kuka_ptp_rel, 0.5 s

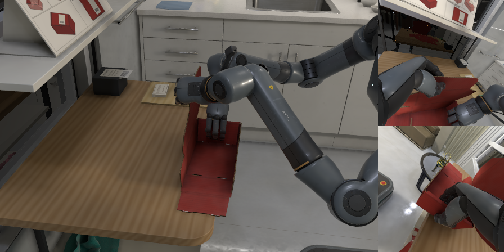R joints 33 33 -26 98 71 -86 -46, 557 -107 814, 0 -5 -100, 4 100 -5, 27, tips 17 29 123, 26 72 125, 6 73 124, -15 71 121. L joints 35 31 -18 111 54 -65 66, 630 34 1026, -2 -82 -57, -100 0 4, 0, tips 18 -45 121, 24 -57 124, 6 -59 124, -14 -60 121. Torso joints 586. Base. Camera 529 997 1487, 10 -85 -51, -99 -12 1

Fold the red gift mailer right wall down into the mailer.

R: PTP_REL {A1 -4.11, A2 -0.21, A3 6.39, A4 -1.23, A5 7.51, A6 2.53, A7 -6.62}
R: GRIP(4.7)
R: SET_thumb({thumb_x -0.2, thumb_y 6.0, thumb_z -1.6})
R: SET_index({index_x -1.3, index_y -6.5, index_z -1.2})
R: SET_middle({middle_x 0.0, middle_y -4.0, middle_z -0.4})
R: SET_ring({ring_x 0.1, ring_y -2.1, ring_z -1.0})
L: SET_ring({ring_x 0.1, ring_y -1.2, ring_z 0.5})
